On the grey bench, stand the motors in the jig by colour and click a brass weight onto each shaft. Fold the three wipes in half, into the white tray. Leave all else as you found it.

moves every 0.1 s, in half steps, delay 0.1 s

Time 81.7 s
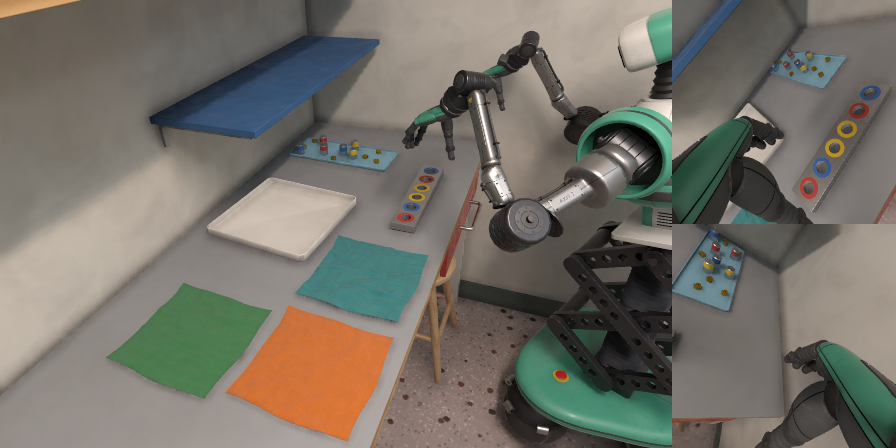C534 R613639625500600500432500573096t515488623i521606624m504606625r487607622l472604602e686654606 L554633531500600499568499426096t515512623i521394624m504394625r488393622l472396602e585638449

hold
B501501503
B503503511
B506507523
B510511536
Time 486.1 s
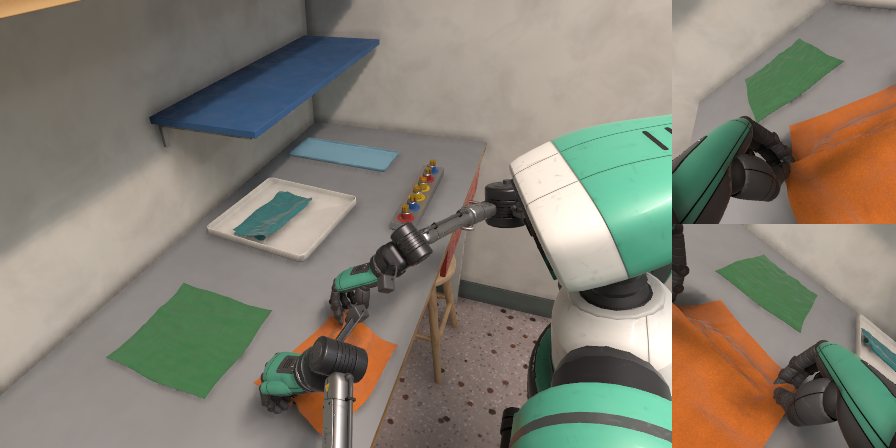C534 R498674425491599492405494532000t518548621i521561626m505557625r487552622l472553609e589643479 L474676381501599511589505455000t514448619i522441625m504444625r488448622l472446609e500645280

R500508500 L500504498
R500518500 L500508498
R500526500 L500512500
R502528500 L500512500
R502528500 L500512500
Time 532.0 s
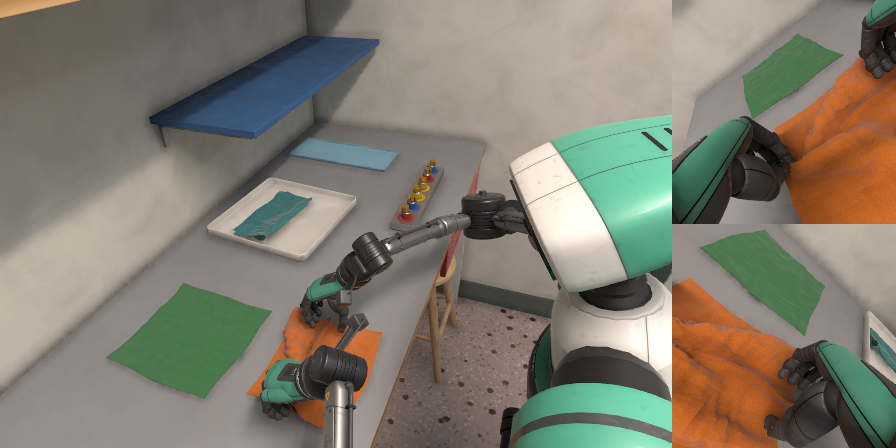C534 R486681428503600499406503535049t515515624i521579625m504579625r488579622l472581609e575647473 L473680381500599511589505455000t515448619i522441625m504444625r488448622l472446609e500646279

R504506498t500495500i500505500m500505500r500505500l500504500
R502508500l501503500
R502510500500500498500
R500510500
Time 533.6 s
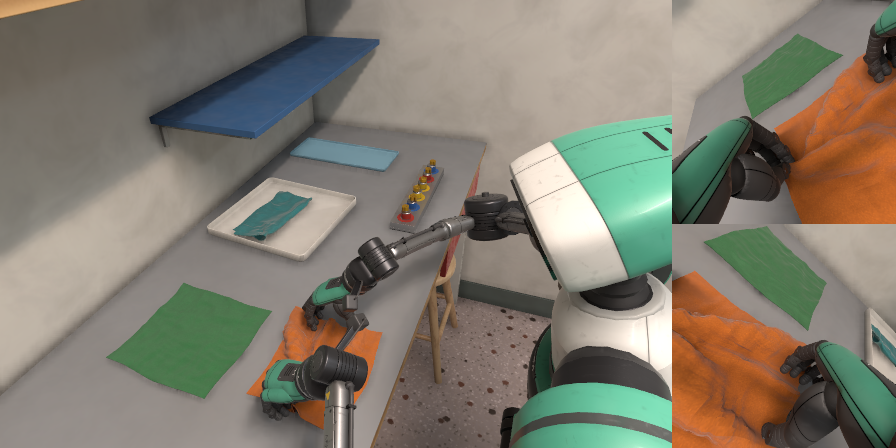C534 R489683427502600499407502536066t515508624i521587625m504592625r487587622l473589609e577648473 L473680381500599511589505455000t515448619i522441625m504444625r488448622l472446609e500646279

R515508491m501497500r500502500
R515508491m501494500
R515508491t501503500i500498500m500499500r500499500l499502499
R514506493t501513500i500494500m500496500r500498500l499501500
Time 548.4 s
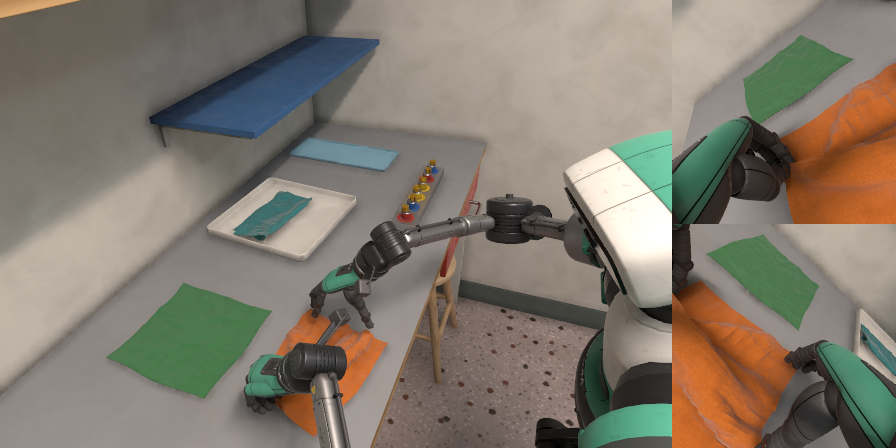C534 R494674426503600499407503536096t515488623i521606624m504607625r487607622l472604602e586645465 L466680383501599511589504455000t515448619i522441625m504444625r488448622l472446609e511647285

R516500493 L500500500
R529502488500500502500
R539500483
R547502479502498502500
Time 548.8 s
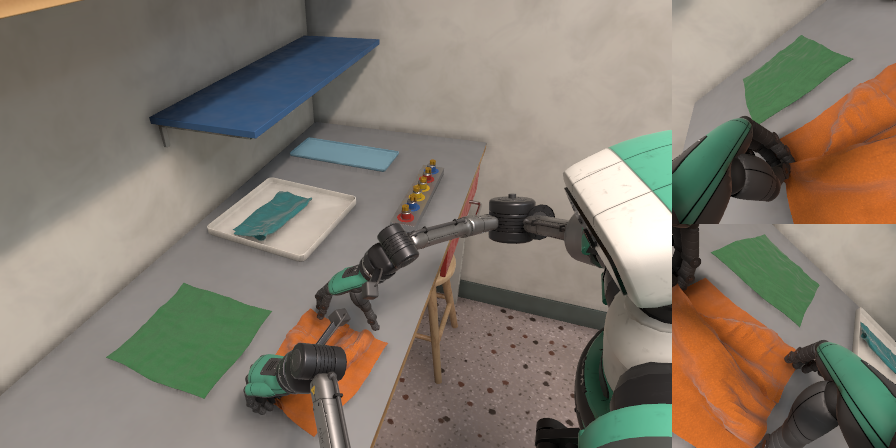C534 R499675424502600499407502536096t515488623i521606624m504607625r487607622l472604602e589645467 L466680383501599511589504455000t515448619i522441625m504444625r488448622l472446609e511647285

R549502477502498502500
R549504479502500502500
R547504479
R545506481500500500500
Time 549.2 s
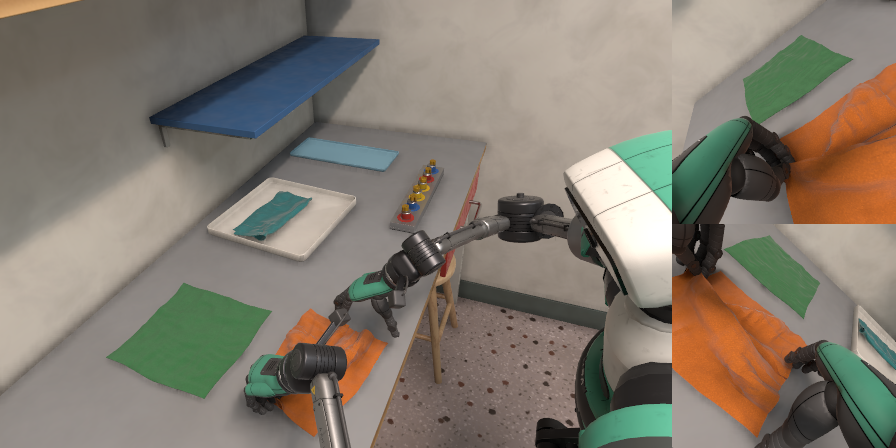C534 R509675420500600500406500535096t515488623i521606624m504607625r487607622l472604602e594646469 L466680383501599511589504455000t515448619i522441625m504444625r488448622l472446609e511647285

R541506481
R529506486
R517504491
R508502495
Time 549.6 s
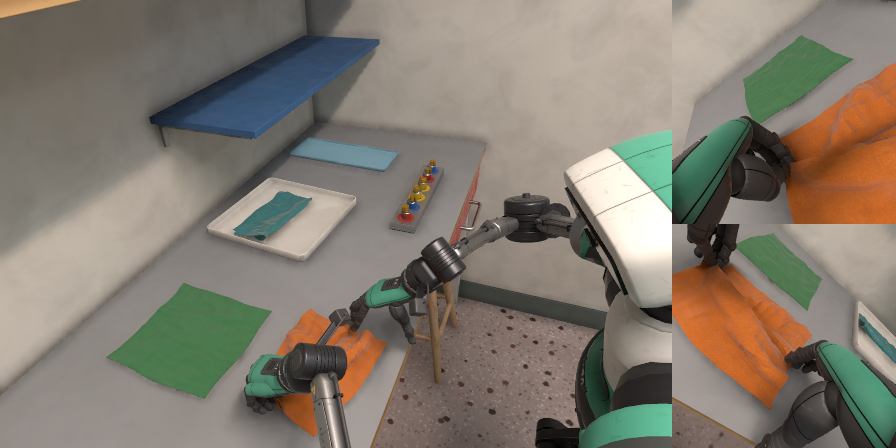C534 R515677417500600500406500535096t515488623i521606624m504607625r487607622l472604602e597647469 L466680383501599511589504455000t515448619i522441625m504444625r488448622l472446609e511647285

hold
hold
hold
R503502486
R508506469
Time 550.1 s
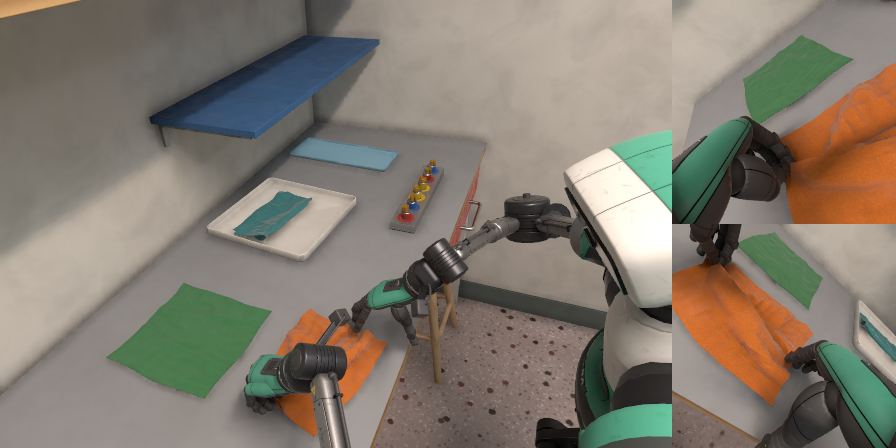C534 R516677416500600500406500535096t515488623i521606624m504607625r487607622l472604602e597647469 L466680384501599511589504455000t515448619i522441625m504444625r488448622l472446609e511647285

R518510469e492504495
R523514480
R523518490
R520522493
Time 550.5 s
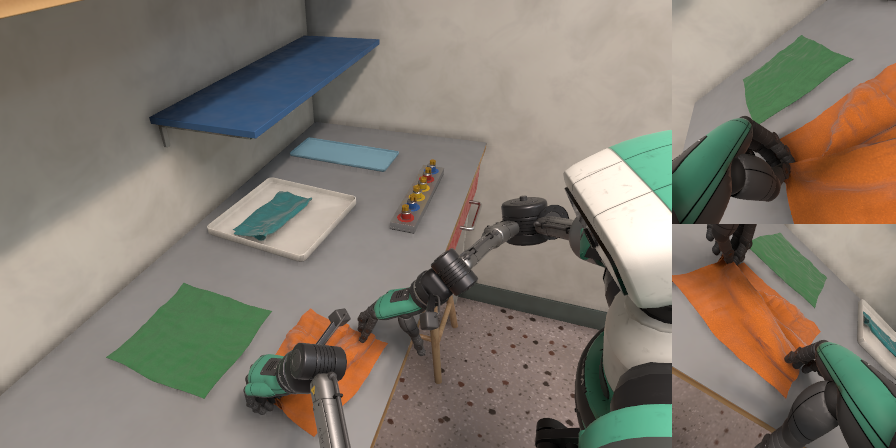C534 R519680412500600500406500535096t515488623i521606624m504607625r487607622l472604602e597649469 L466680383501599511589504455000t515448619i522441625m504444625r488448622l472446609e511647285

R512520493
R506518498
R502514500
R502510500
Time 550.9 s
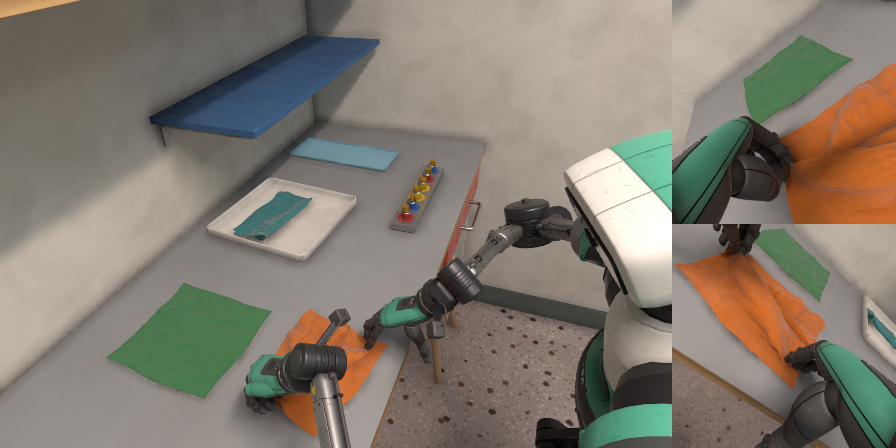C534 R521683411500600500406500535096t515488623i521606624m504607625r487607622l472604602e599650469 L466680383501599511589504455000t515448619i522441625m504444625r488448622l472446609e511647285

R504506498 L504500498
R508504497 L508500497
R510504495 L508500495
R512504495m501498501 L508498495
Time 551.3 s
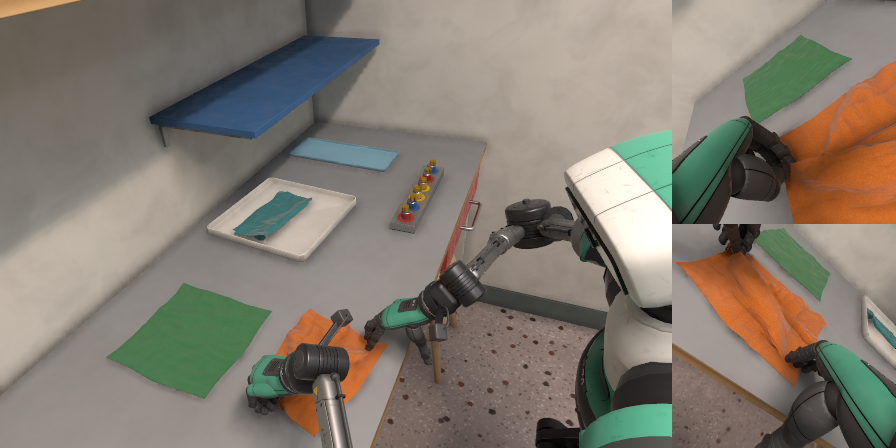C534 R522684410499600500406499535096t515488623i521607624m504609624r487607622l472604602e599650469 L468680383501599511589504455000t515448619i522441625m504444625r488448622l472446609e511647285

R514504495i501498501m501496501 L510498495
R514504495m501494501 L510498495
R514504493 L510500495
R514504493i500498501m500492502 L510500495
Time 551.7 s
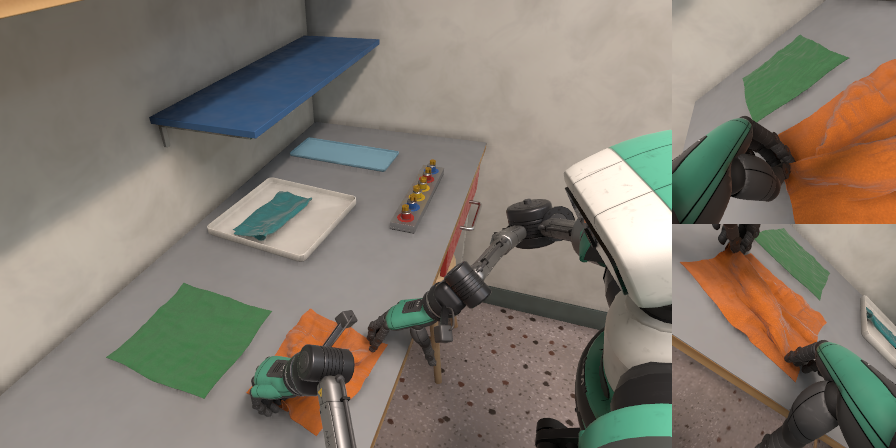C534 R524684410499600500407499535096t515488623i522607624m505611624r487607622l472604602e600650469 L469680382501599511589505455000t515448619i522441625m504444625r488448622l472446609e511647283

R514504493m500492502 L510500497
R514504493m500491502 L510498497
R514504493m500490502 L510498495
R514504495i500501500m500489502 L510500495
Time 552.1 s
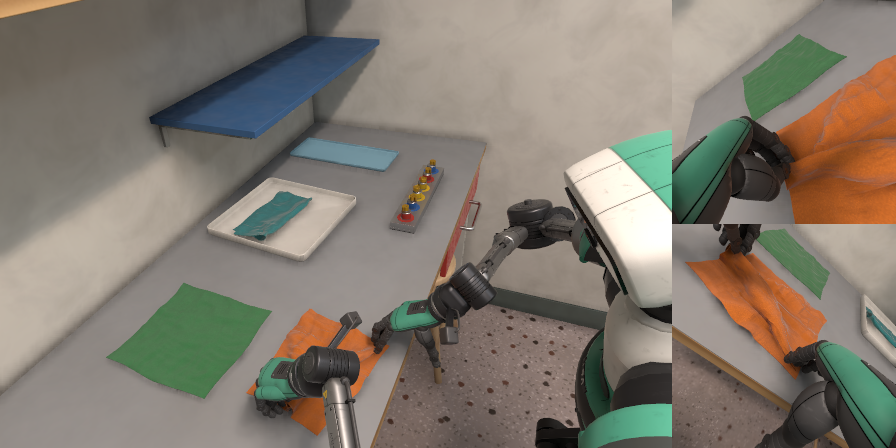C534 R526684409498600500406498535096t515488623i521605625m504610624r487607622l472604602e601651469 L471680382501599511589505455000t515448619i522441625m504444625r488448622l472446609e512647282

R514504495m499488502 L510500495
R514504493 L508500495
R512500495m499488502 L506498498
R508494497
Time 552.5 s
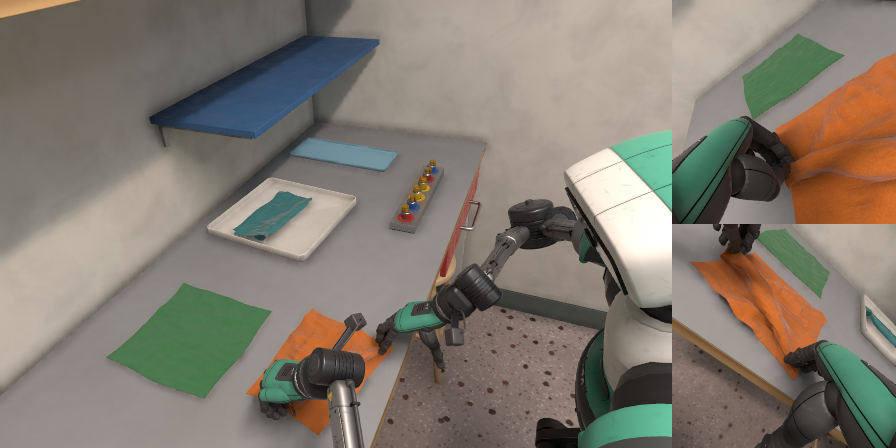C534 R528683408498600500406498535096t515488623i521604625m504607625r487607622l472604602e601651469 L473680381501599511589505455000t515448619i522441625m504444625r488448622l472446609e512647281

R504486498m500489502
R502480498
R498472500m500503500
R500470500m500508499
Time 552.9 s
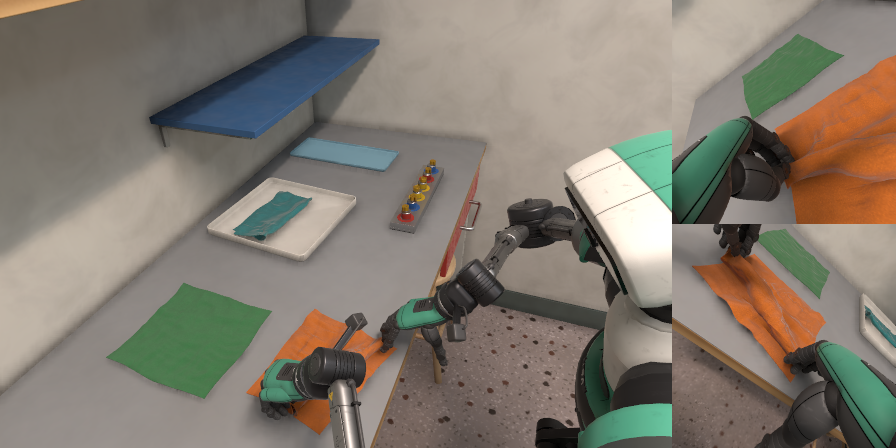C534 R528680408500600500406500535096t515488623i521604625m504597627r487607622l472604602e600650469 L473680381501599511589505455000t515448619i522441625m504444625r488448622l472446609e512647281

R500478500m500509498
L500500500
hold
hold
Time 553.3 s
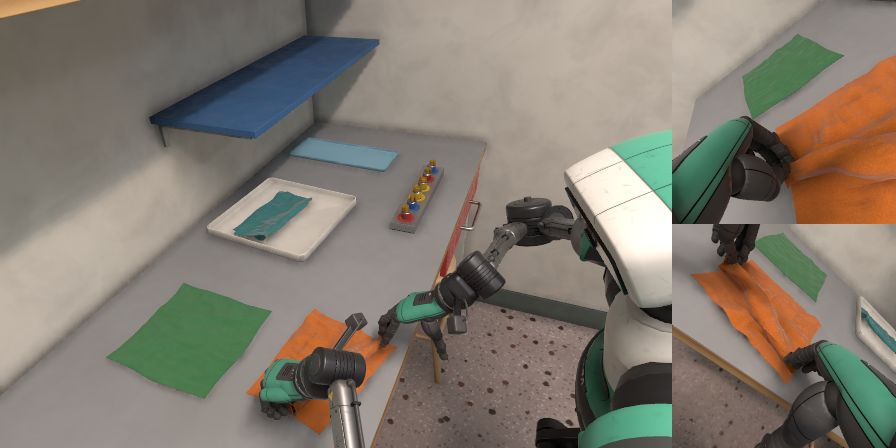C534 R528677408500600500406500535096t515488623i521604625m503606625r487607622l472604602e599649469 L473680381501599511589504455000t515448619i522441625m504444625r488448622l472446609e512647281

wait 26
R490494505
R481488511e490488503
R463488520
R450494529500500498500
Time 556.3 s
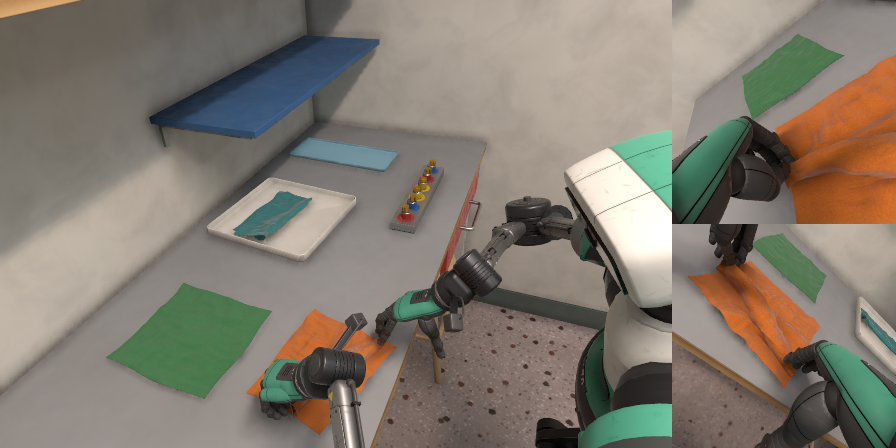C534 R526676409500600500406500535096t515488623i521604625m503606625r487607622l472604602e598648469 L473680381501599511589504455000t515448619i522441625m504444625r488448622l472446609e512647281

R438498534
R432498536498500498500
R432498538
R432498538
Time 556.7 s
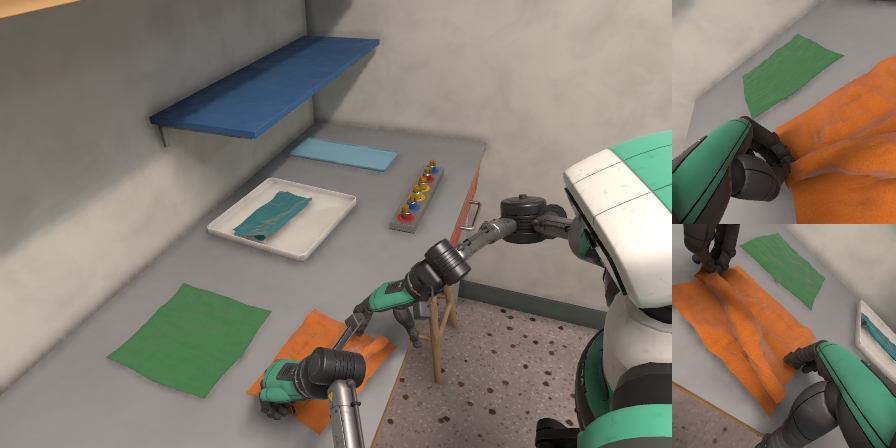C534 R513676416502600499406502535096t515488623i521604625m503606625r487607622l472604602e594647468 L473680381501599511589505455000t515448619i522441625m504444625r488448622l472446609e512647281

R432498538500500500500e471490492
R432498536e469488490
R442504532500500500500
R456514525
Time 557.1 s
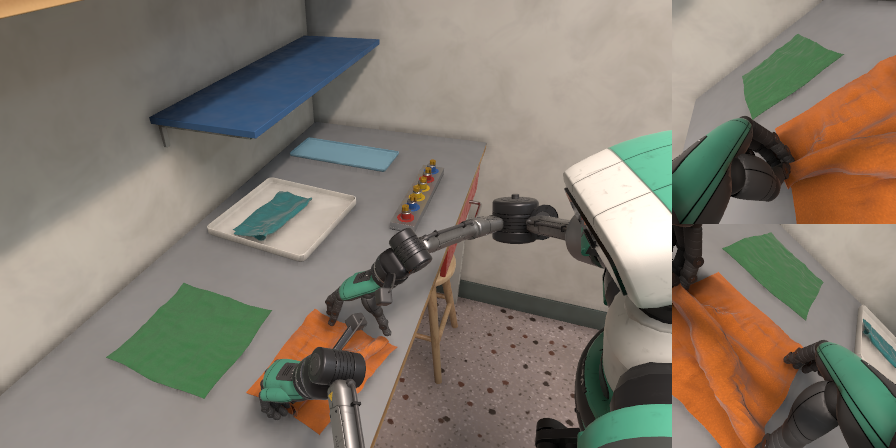C534 R499675423503600499406504535096t515488623i521604625m503606625r487607622l472604602e588645466 L473680381501599511589505455000t515448619i522441625m504444625r488448622l472446609e512647281

R473522518500500500500
R485526509
R494526502
R498524500
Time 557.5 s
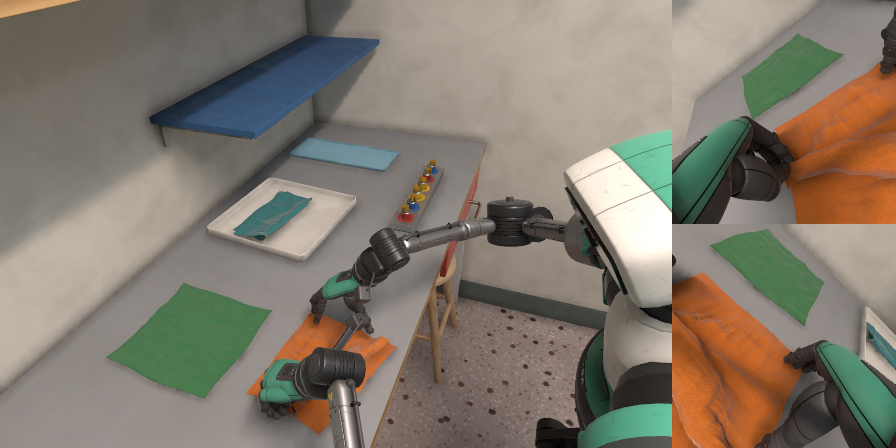C534 R494680426504600499406504535096t515488623i521604625m503606625r487607622l472604602e587647465 L473680381501599511589504455000t515448619i522441625m504444625r488448622l472446609e512647281

R500518500
R500514502
R496508502
R492504505 L500500500
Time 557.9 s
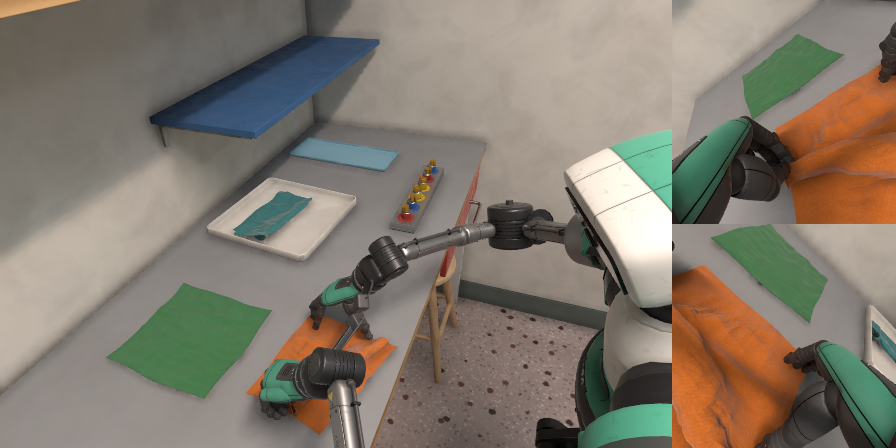C534 R493683426503600499406504535096t515488623i521604625m504606625r487607622l472604602e587648464 L473680381501599511589505455000t515448619i522441625m504444625r488448622l472446609e512647281

R490504505m500501501 L500502500
R488504507
R488504507m500506500 L500502500
R486504507
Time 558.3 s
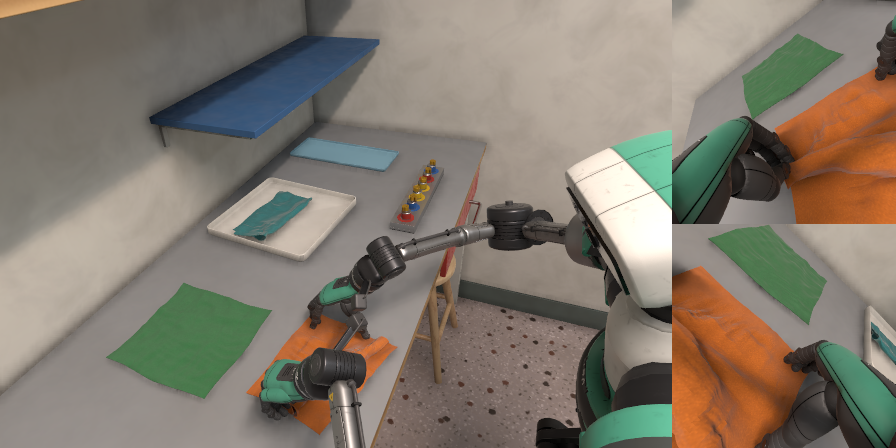C534 R491683427503600499406503535096t515488623i521604625m504600626r487607622l472604602e586648464 L473681381500599511589505455000t515448619i522441625m504444625r488448622l472446609e512647281

R486504507m500510499 L498504500
R486504507m500511499
R486504507m500511499
R488504507m500511499 L500500502
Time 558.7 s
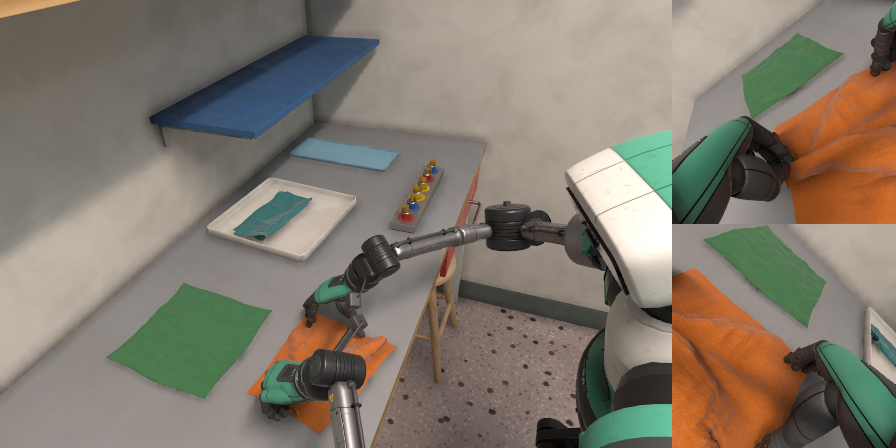C534 R489683428503600499406503535096t515488623i521604625m504604626r487607622l472604602e585648463 L473681381501599511589505455000t515448619i522441625m504444625r488448622l472446609e512648281

R488504507 L500502502
R488504507
R486504505m500506498
R486504505 L498502500
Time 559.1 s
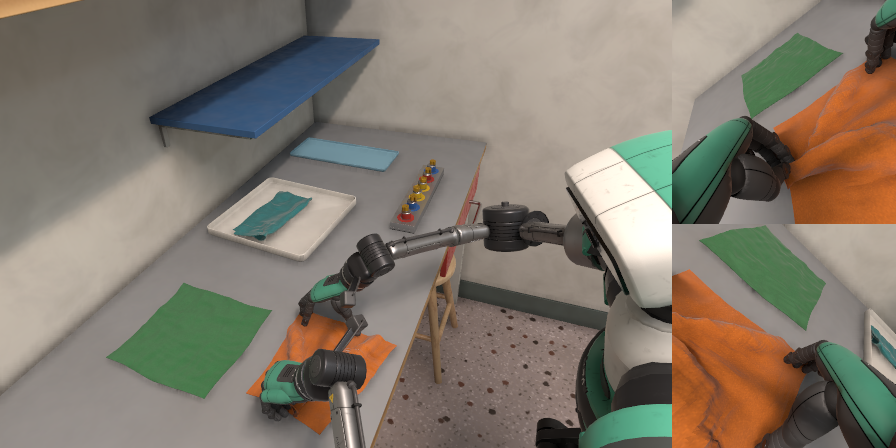C534 R487683429503600499406503535096t515488623i521604625m504608626r487607622l472604602e583648462 L473681381501599511589505455000t515448619i522441625m504444625r488448622l472446609e512648281

R486504507m500504499
R488502507 L500502500
R488502507m500502500 L500502500
R486502505
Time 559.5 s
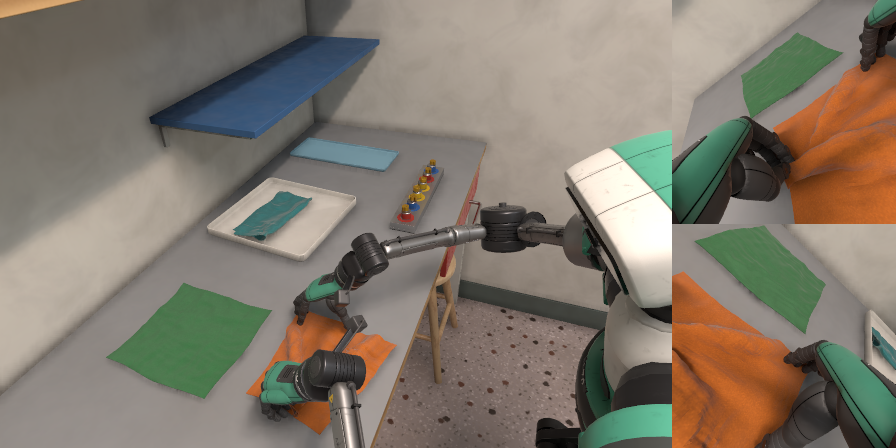C534 R484683430503600499406503535096t515488623i521604625m504609625r487607622l472604602e582648461 L473682381501599511589505455000t515448619i522441625m504444625r488448622l472446609e512648281

R486502507m499502500
R486504507 L500502500
R488504507m499503499
R488502507 L500502500
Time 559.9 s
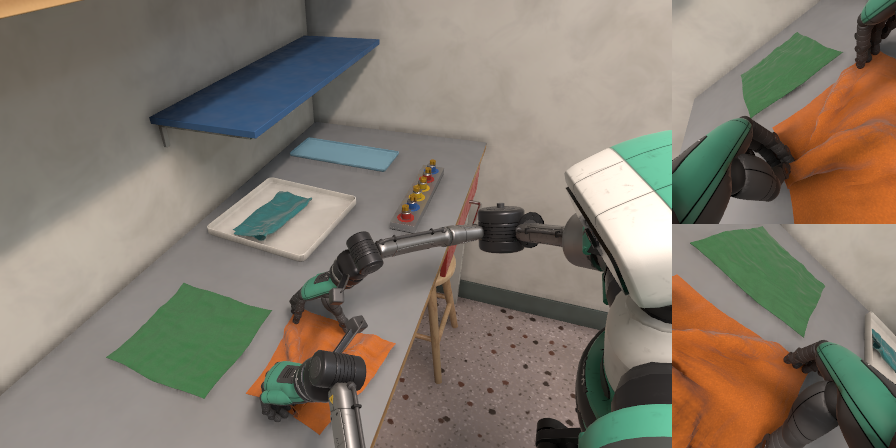C534 R482683431503600499406503535096t515488623i521604625m504606625r487607622l472604602e580647460 L473682381501599511589505455000t515448619i522441625m504444625r488448622l472446609e513648281

R492498505 L498502500
R496492502500502500500
R500486500m500502500
R500482500m500498501e498488506
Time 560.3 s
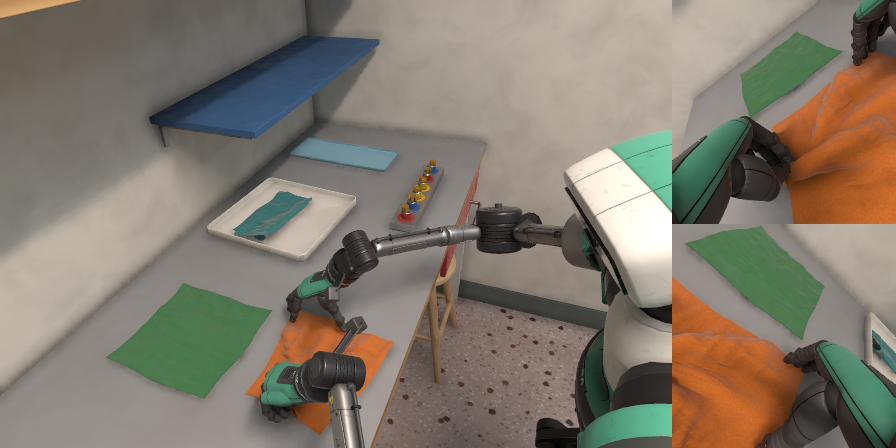C534 R481683432503600499406503535096t515488623i521604625m503610624r487607622l472604602e580647460 L473683381501599511589504455000t515448619i522441625m504444625r488448622l472446609e513648281

R500486500m501497501
hold
Rm500498500
R502500498
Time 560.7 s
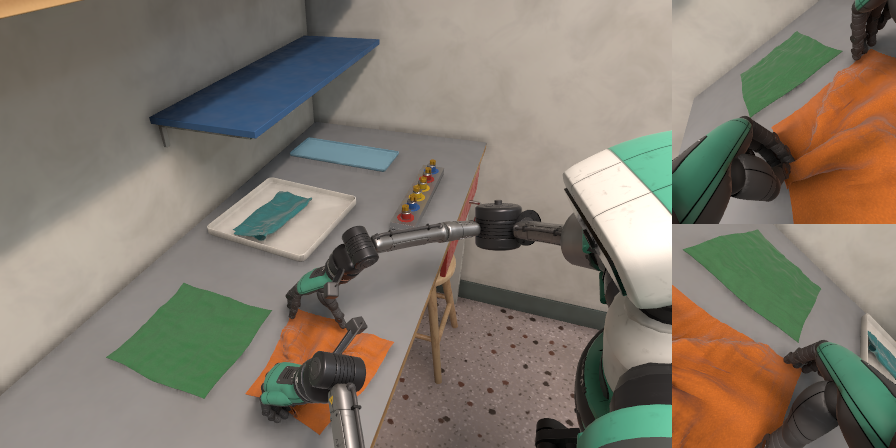C534 R480680432503600499407503535096t515488623i521604625m504607625r487607622l472604602e579645461 L473682381501599511589504455000t515448619i522441625m504444625r488448622l472446609e512648281

hold
hold
hold
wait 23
R506494498
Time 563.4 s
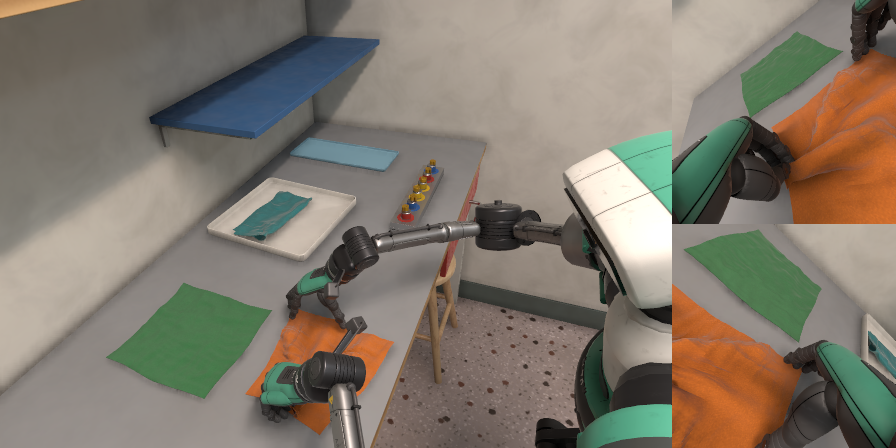C534 R481681431503600499407503535096t515488623i521604625m504606625r487607622l472604602e579646461 L473682381501599511589504455000t515448619i522441625m504444625r488448622l472446609e512648281

R514488493500500502500
R521486487
R527490482500502504500t500502501i499500500m500498500r500498500l500499501
R533496478
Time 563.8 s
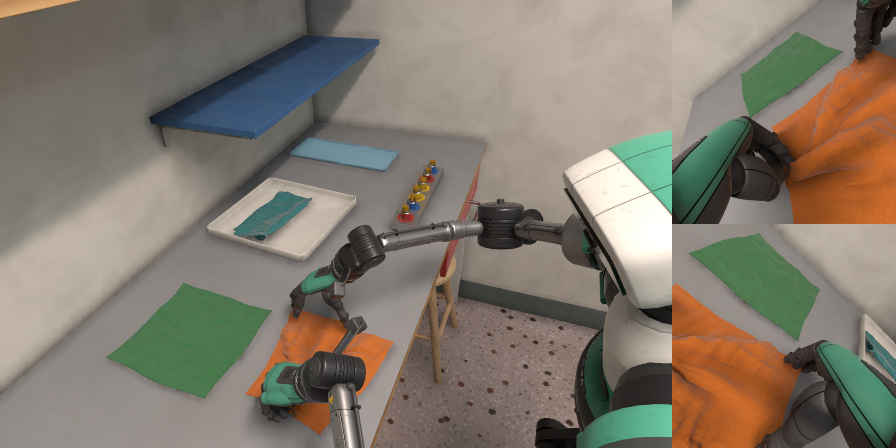C534 R484678429502600499407502536096t515488623i521604625m504606625r487607622l472604603e581646462 L473682381501599511589504455000t515448619i522441625m504444625r488448622l472446609e512648281

R535502478502502504500
R529508482
R523512486
R514508493500500500500
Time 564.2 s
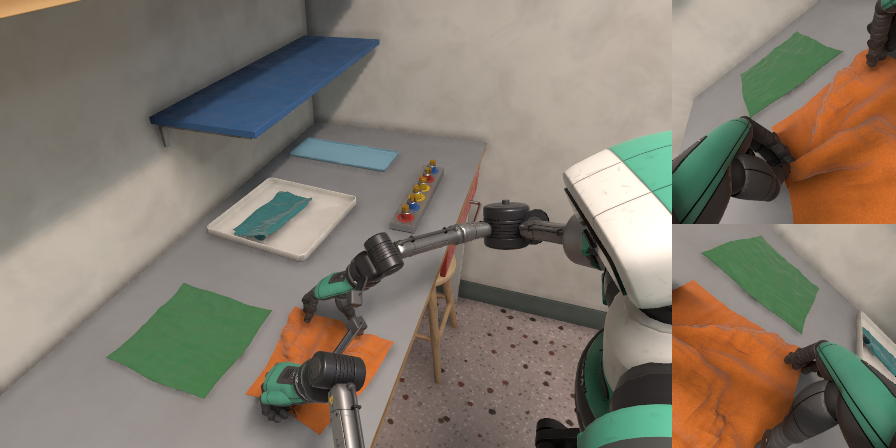C534 R490680426499600500407499537096t515490624i521604625m504605625r488605622l472603603e585647464 L473682381501599511589504455000t515448619i522441625m504444625r488448622l472446609e512648281

R506504496
hold
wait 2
R500508500
R502514500
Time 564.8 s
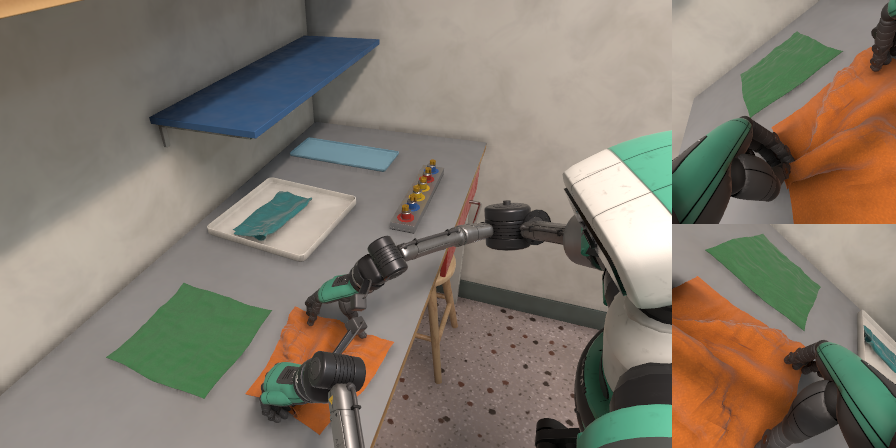C534 R491680425499600500407499537096t515490624i521604625m504605625r488605622l472603603e585648464 L473682381501599511589504455000t515448619i522441625m504444625r488448622l472446609e512648281

R502518500
R502514500
R500512500
hold
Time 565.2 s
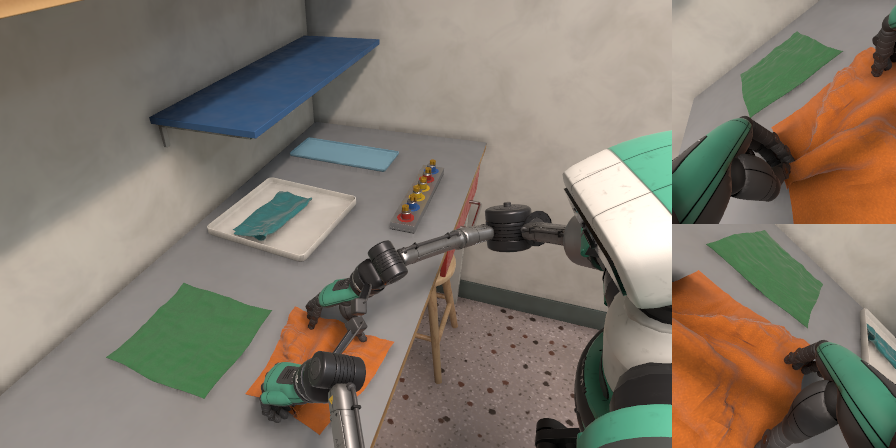C534 R491684425499600500407499537096t515490624i521604625m504605625r488605622l472603603e586649464 L473682381501599511589504455000t515448619i522441625m504444625r488448622l472446609e512648281

R500504500
hold
hold
Rt500506501i500495501m500494501r500496500l500498501
hold
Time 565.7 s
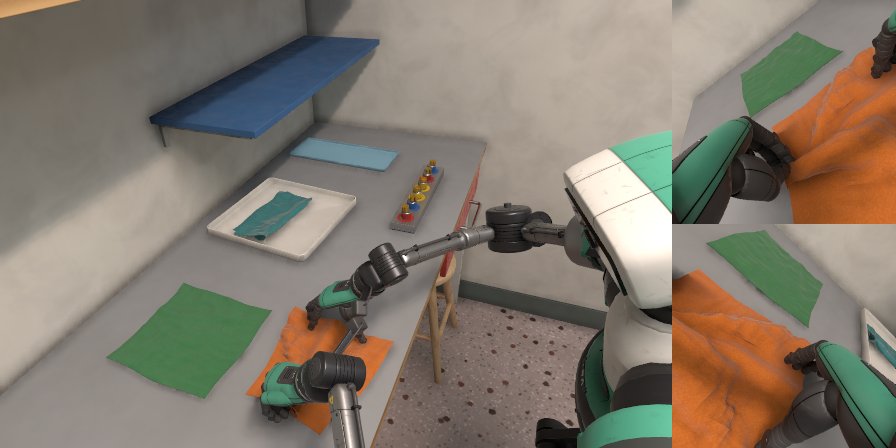C534 R491684425499600501407499537096t515490624i520603625m504604625r488604622l472602603e586649464 L473682381501599511589505455000t515448619i522441625m504444625r488448622l472446609e512648281

Ri501495500r500496500
Rt500503500i501496499m500494500r500496500
Ri500496500r500496500
Ri500495500r500496500l500503499
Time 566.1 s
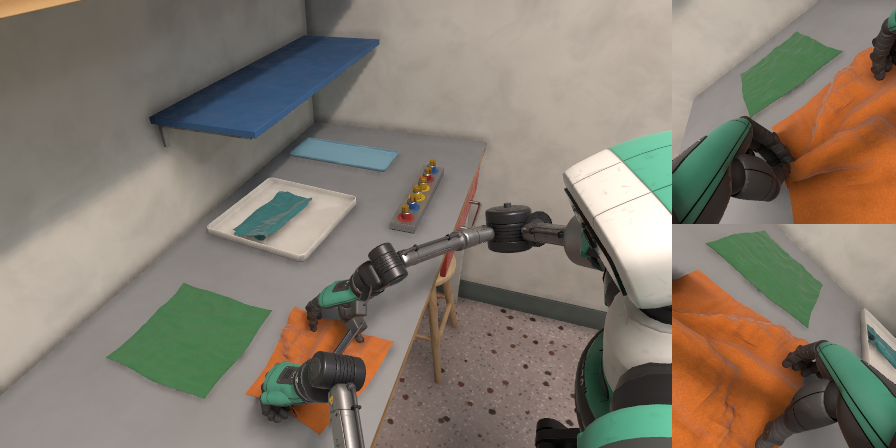C534 R491684425499600501407498537089t515495624i521596625m504602625r488598622l472601604e586649464 L473683381501599511589504455000t515448619i522441625m504444625r488448622l472446609e512648281

Ri500494500m500494500r500496500l500503498
Rm500494501r500496500
Rt500497500i500495500m500493501r500496500
Ri500494500r500496500
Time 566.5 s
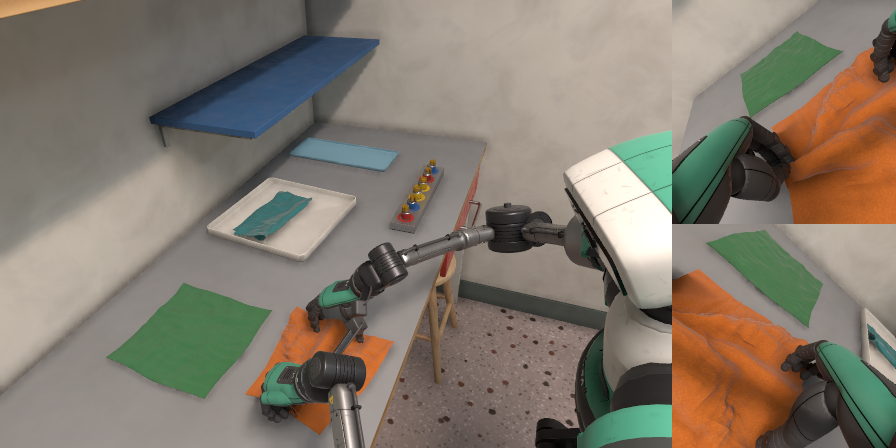C534 R491684425499600501407499537085t515494624i521590625m504599625r488594622l472601604e586649464 L473682381501599511589505455000t515448619i522441625m504444625r488448622l472446609e512648281

Ri500494500r500496500
Ri500495500r500496500
Ri500494500r500495500
Ri500495500r500495500
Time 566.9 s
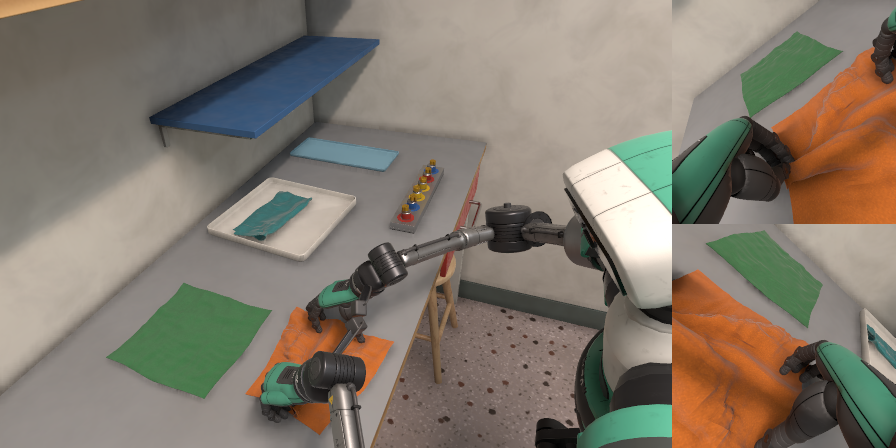C534 R491684425499600501407498537084t515492624i521583625m504599625r488589622l472601604e586649464 L473682381501599511589504455000t515448619i522441625m504444625r488448622l472446609e512648281

Ri500495500m500499500r500495500
Ri500495500r500495500
Ri500495500r500495500
Ri500495500r500495500
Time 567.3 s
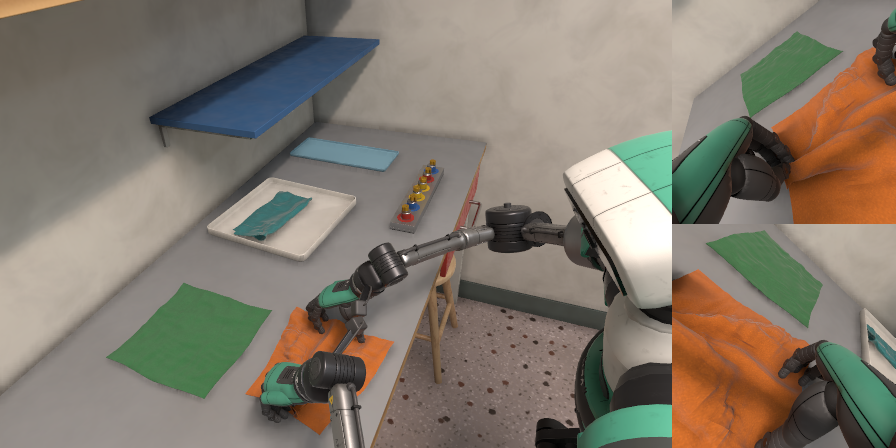C534 R491684425499600501407498537082t515492624i521578625m504599625r488582622l472601604e586649464 L473682381501599511589505455000t515448619i522441625m504444625r488448622l472446609e512648281

Ri500495500r500495500
Ri500495500r500495500
Ri500495500r500495500
Ri500494500r500495500
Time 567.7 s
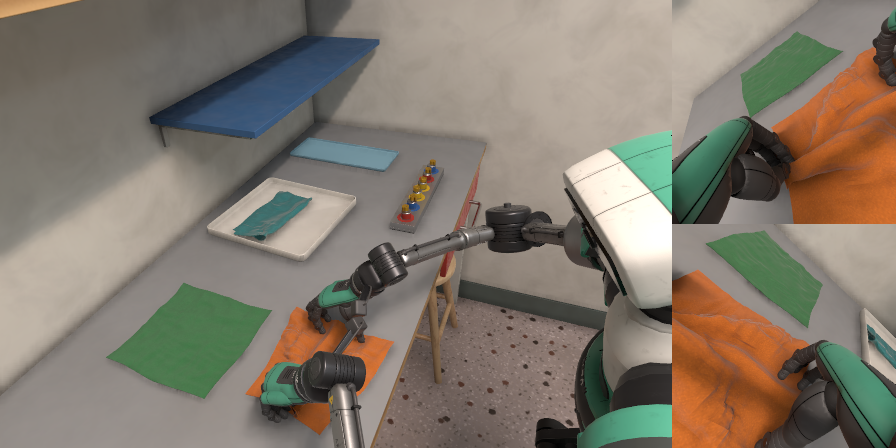C534 R491684425498600501407498537081t515492624i521576626m504599625r488576622l472601604e586649464 L473682381501599511589504455000t515448619i522441625m504444625r488448622l472446609e512648281

Rr500495500
Rt500512503i500494499m500496501r500506500l500498501
Rt501536501i499482495m500490500l500497502
Rt503557494i499473491m500484499l500496502
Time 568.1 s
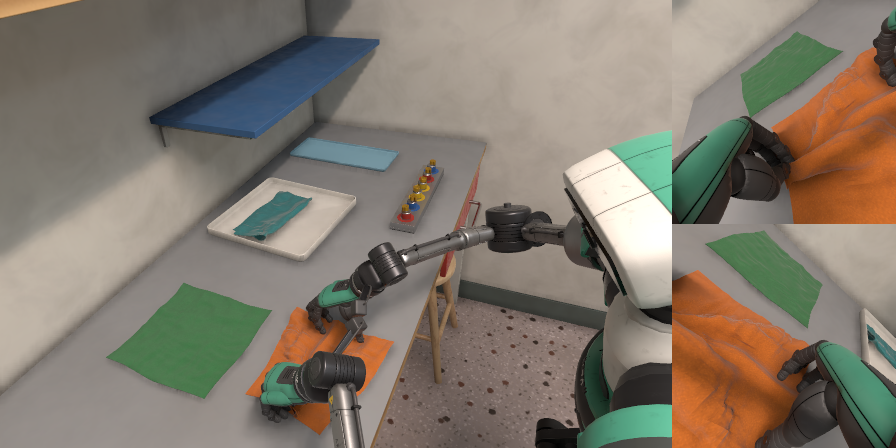C534 R491684425499600500407499537067t515501626i521569625m504597625r488578622l473598606e586649464 L473682381501599511589505455000t515448619i522441625m504444625r488448622l472446609e512648281

Rt504559488i499475491m501482499l500497502
Rt505548483i500483494m501486499r500496500l500498501
Rt504531478i499476493m501475495r500490500l500497501
Ri498473492m500476496r500485500l500497501
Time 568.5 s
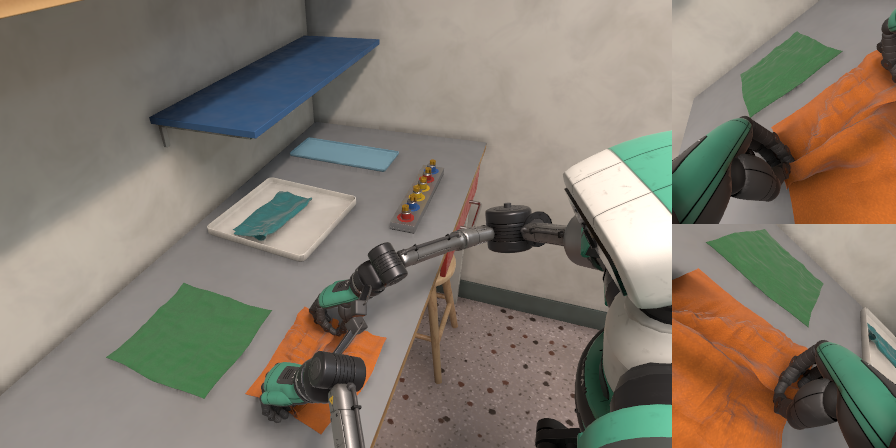C534 R491684426499600500407499537004t514544620i521551621m505576624r488576622l473594607e586649464 L473683381501599511589504455000t515448619i522441625m504444625r488448622l472446609e512648281

Rt506526481i497472489m500481496r500483500
Rt508520487i497476486m500489498r500483500l500492502
Rm500489497r500484500l500493502
Rt509519488i497482488m500488497r500489499
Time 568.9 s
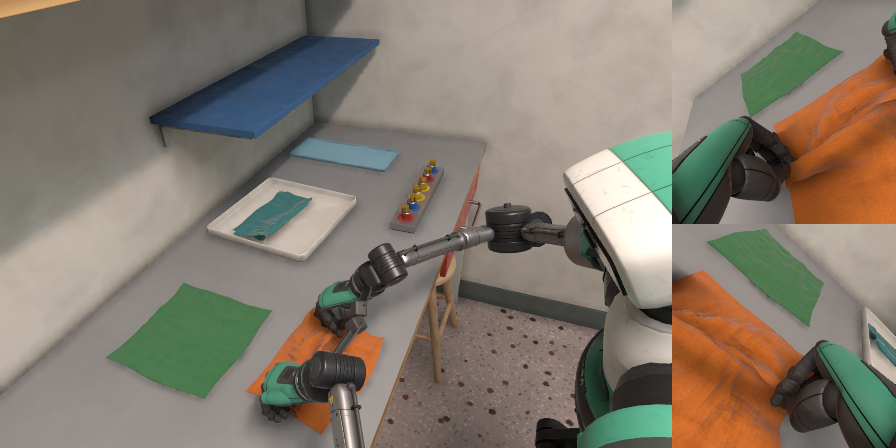C534 R491684425499600500407499537000t511553614i520537620m504562623r488556623l472587609e586649464 L473682381501599511589505455000t515448619i522441625m504444625r488448622l472446609e512648281

Rt509521487m500488496r500492499l500497501
Rt509522486m501488496r500494499
Rt510523485m501487495l500499500
Rt510523484m501486495
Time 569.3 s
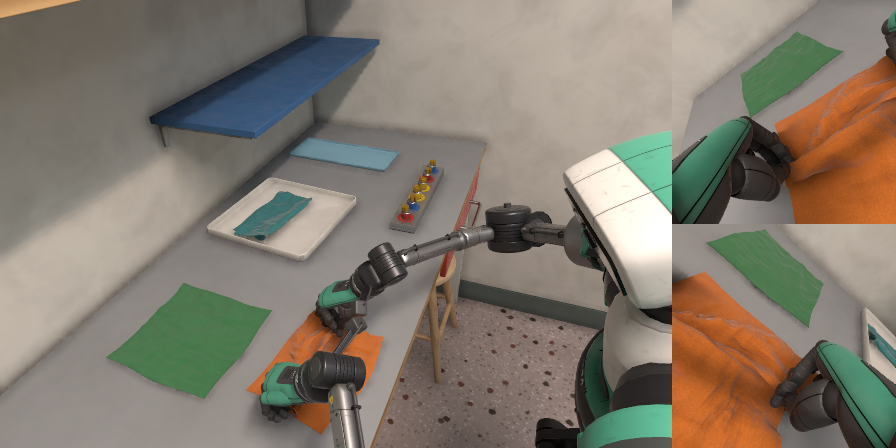C534 R491684425499600500407499537000t511553615i520537620m504561624r487548622l472584610e586649464 L473682381501599511589505455000t515448619i522441625m504444625r488448622l472446609e512648281

Rt510524483m501486494
Rm501486494
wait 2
R502502500 L500498500
R502498500 L500496500
R502494500 L500492500
R502488500 L500490500
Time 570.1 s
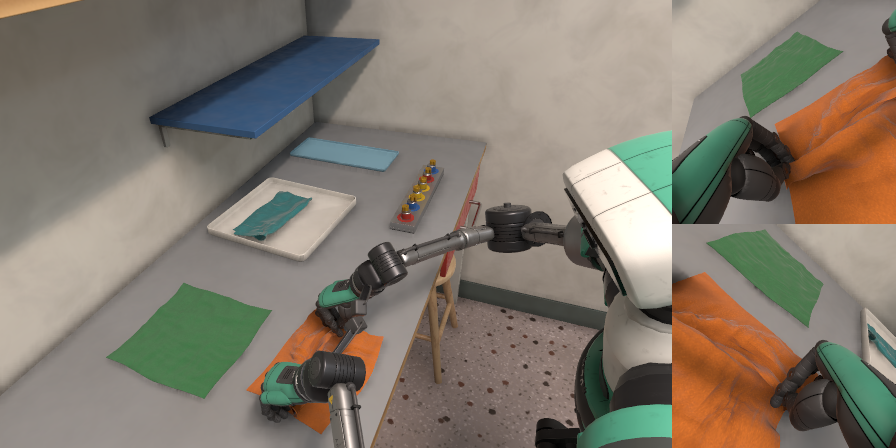C534 R491684425499600500407499537000t511553615i520537620m503560624r487547622l472584610e586649464 L473682381501599511589504455000t515448619i522441625m504444625r488448622l472446609e512648281

R500482500 L502486500
R500478500 L502484500
R500476498t510525482 L500482500
R500474498 L500482500
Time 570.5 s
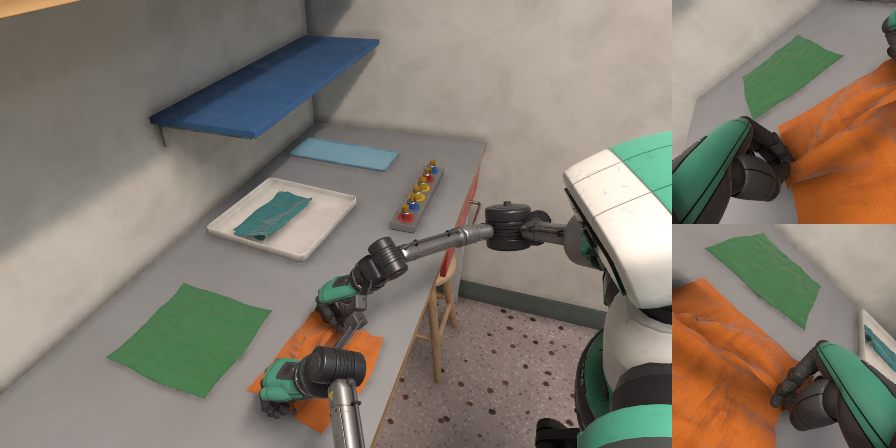C534 R491680425499600500407499537000t511553615i520537620m503560624r488547622l472584610e585648464 L473679381501599511589505455000t515448619i522441625m504444625r488448622l472446609e512647281

R500472500 L500482500
R500472500e494484502 L500480500
R500474500 L500482500
R500478500 L500484500
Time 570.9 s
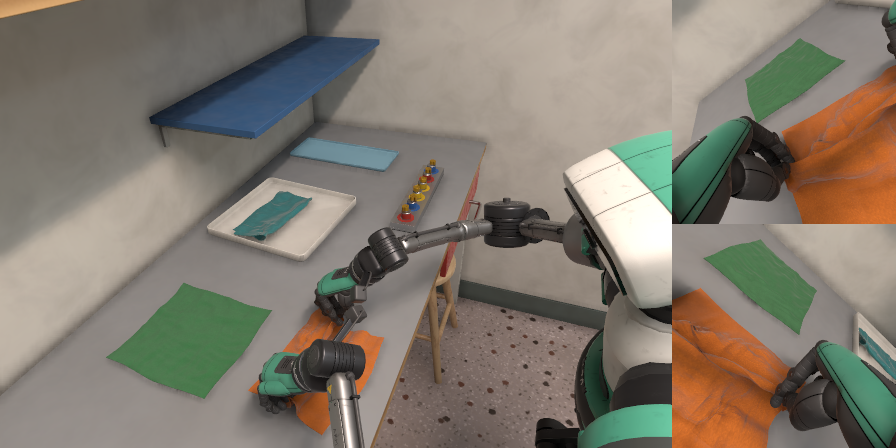C534 R491674425499600500407499537000t511553615i520537620m503560624r488547622l472584610e584645464 L473675381500599511589505455000t515448619i522441625m504444625r488448622l472446609e511646282

R500486500 L502492498
hold
hold
L500500500
